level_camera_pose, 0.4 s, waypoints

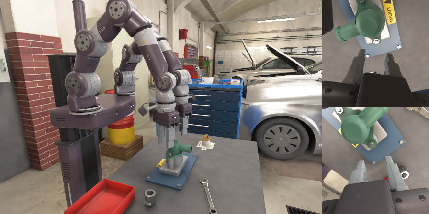R 14 287 645, -1 100 1, 59 1 -81, 40. L 77 283 754, 0 100 0, -59 0 81, 40. Base. Camera 433, 0 23 97, 100 2 0
R503572411499600501559501419040 L519571438500600500441500581040 B500500500

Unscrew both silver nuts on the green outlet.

R504573412 L519572439
